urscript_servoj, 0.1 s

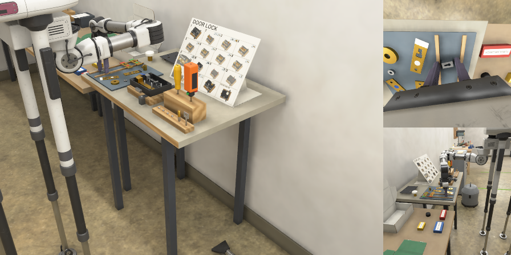R joints 11 94 -94 118 -88 85 -88, 530 318 908, -1 -1 -100, -26 97 0, 36. Torso joints 661. Base. Camera -283 -1424 1691, 53 68 -51, 79 -62 0
servoj([0.1932, 1.6444, -1.6435, 2.0560, -1.5301, 1.4764, -1.5418])
rq_move(171)
set_torso([0.661])
set_base([0.000, 0.000, 0.0000])

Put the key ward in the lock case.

rq_move(254)
